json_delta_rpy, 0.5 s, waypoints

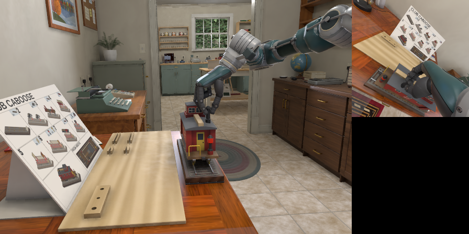R 440 -272 188, 4 -1 -100, 97 -23 4, 6, tips 15 36 124, 24 57 125, 7 55 125, -10 43 56, -22 42 51. Base. Camera 768 464 358, -28 -93 -23, -95 30 -3

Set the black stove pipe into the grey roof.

{"arm": {"position": {"x": 0.0, "y": -0.1, "z": -0.2}, "grip": 0.17, "thumb": {"thumb_x": 0.2, "thumb_y": -6.9, "thumb_z": 0.2}, "index": {"index_x": -0.3, "index_y": 7.4, "index_z": 0.0}, "middle": {"middle_x": 0.0, "middle_y": 7.3, "middle_z": 0.0}, "ring": {"ring_x": -0.1, "ring_y": -0.3, "ring_z": 1.9}, "little": {"little_x": 0.6, "little_y": -0.4, "little_z": 0.4}}, "base": {"forward": -0.2, "left": -0.2, "turn_left": 0.0}}
